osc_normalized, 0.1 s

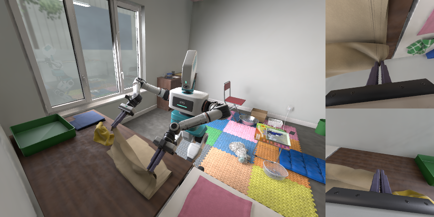R 695 -202 986, 84 0 -54, 0 -100 0, 3. L 741 174 895, 83 0 -56, 0 100 0, 9. Base. Camera 1122 527 1478, -73 -55 -41, -62 79 3

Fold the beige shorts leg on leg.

[-0.051, 0.000, -0.062, 0.000, 0.000, 0.000, 1.00, -0.029, 0.001, -0.030, 0.006, -0.011, 0.001, 0.92, 0.000, 0.000, 0.000]
